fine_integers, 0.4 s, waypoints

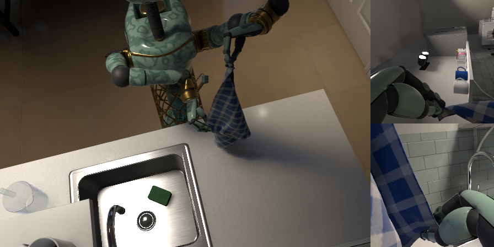R 446 98 1183, 61 57 -55, 75 -65 16, 0, tips 11 36 105, 19 41 105, 2 40 106. L 419 174 1500, 76 -45 -47, 12 81 -58, 0, tips 11 -38 105, 19 -41 105, 3 -39 105. Camera 874 36 2182, -42 -1 -91, 21 97 -11
44623,9785,118273,-22791,-11627,-13251,0,1132,3579,10452,1851,4053,10501,241,3965,10626,41932,17351,149961,-1963,21433,-7540,0,1122,-3821,10450,1858,-4090,10515,298,-3862,10550

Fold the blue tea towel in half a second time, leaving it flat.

45320,4812,121642,-23237,-14085,-14166,0,1634,6558,8824,1491,2115,9417,502,2784,9877,42088,18313,149428,-1950,21440,-7525,22,1615,-6747,8853,1543,-2031,9441,488,-2859,9926
